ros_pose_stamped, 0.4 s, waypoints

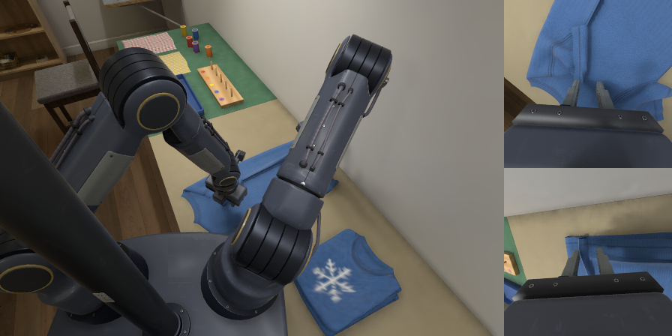R 571 -369 835, 44 3 -90, -81 -42 -42, 32. L 346 -97 839, 26 4 -96, -51 -84 -17, 32. Base. Camera -157 -172 1559, 66 0 -75, -2 -100 -2
right_pose: {position: {x: 0.5712, y: -0.3689, z: 0.8350}, orientation: {x: -0.821, y: 0.524, z: -0.184, w: 0.136}}
right_gripper: {position: 0.0324}
left_pose: {position: {x: 0.3461, y: -0.0970, z: 0.8393}, orientation: {x: -0.952, y: 0.275, z: -0.121, w: 0.057}}
left_gripper: {position: 0.0317}
base: {forward: 0.0000, left: 0.0000, turn_left: 0.000}

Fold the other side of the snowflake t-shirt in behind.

right_pose: {position: {x: 0.5452, y: -0.3679, z: 0.8845}, orientation: {x: -0.849, y: 0.519, z: -0.102, w: -0.003}}
left_pose: {position: {x: 0.3426, y: -0.1029, z: 0.8953}, orientation: {x: -0.957, y: 0.283, z: -0.054, w: 0.015}}
base: {forward: -0.0001, left: -0.0001, turn_left: 0.000}
